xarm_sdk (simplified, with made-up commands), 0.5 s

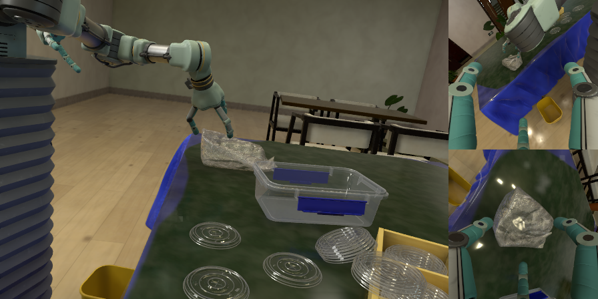R 508 -439 890, 57 -13 -81, 34 -86 38, 112, tips 0 -64 147, 56 32 146, -56 32 146. L 450 42 1057, -2 -91 -41, -100 1 1, 142, tips 0 82 147, 71 -41 147, -71 -41 147. Camera -520 -821 1084, 92 31 -24, 35 -93 12
right.set_servo_cartesian([507.6, -438.9, 889.9, 154.7, -26.6, 33.6])
right.set_gripper_position(672)
right.move_thumb(0.0, -64.1, 146.6)
right.move_index(55.7, 31.8, 146.3)
right.move_middle(-55.7, 31.8, 146.3)
left.set_servo_cartesian([449.7, 42.4, 1056.8, 178.2, -65.9, -89.0])
left.set_gripper_position(850)
left.move_thumb(0.0, 82.0, 146.6)
left.move_index(71.1, -41.0, 146.5)
left.move_middle(-71.1, -41.1, 146.5)

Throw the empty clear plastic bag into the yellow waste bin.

right.set_servo_cartesian([524.3, -435.1, 815.6, 154.7, -26.7, 33.5])
right.set_gripper_position(612)
right.move_thumb(0.0, -59.1, 146.6)
right.move_index(48.7, 27.8, 147.3)
right.move_middle(-48.7, 27.8, 147.3)
left.set_servo_cartesian([449.9, 42.4, 1056.7, 178.4, -65.9, -89.1])
